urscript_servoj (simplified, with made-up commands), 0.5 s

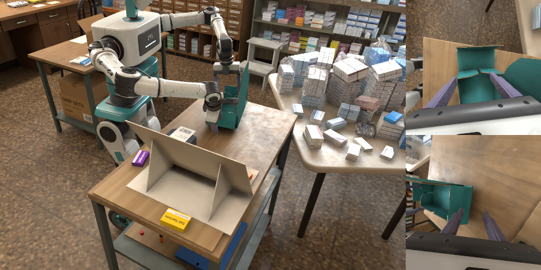R joints 92 43 -104 80 -58 64 -156, 532 -153 72, -2 50 -86, 4 -86 -50, 58. L joints 99 35 -106 98 -92 75 -18, 502 151 71, 14 1 -99, 98 13 14, 100. Torso joints 385. Base. Camera 819 -1245 811, -25 78 -58, 94 33 3
right: servoj([1.6093, 0.7517, -1.8083, 1.3881, -1.0159, 1.1131, -2.7275])
right: rq_move(139)
left: servoj([1.7228, 0.6035, -1.8452, 1.7181, -1.5990, 1.3124, -0.3187])
left: rq_move(56)
set_torso([0.385])
set_base([0.000, 0.000, 0.0000])

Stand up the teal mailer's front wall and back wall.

right: servoj([1.6034, 0.7397, -1.8060, 1.3669, -1.0126, 1.1174, -2.7360])
left: servoj([1.7005, 0.5935, -1.8478, 1.6799, -1.5735, 1.3092, -0.3514])
left: rq_move(57)
set_base([0.000, 0.000, -0.0003])
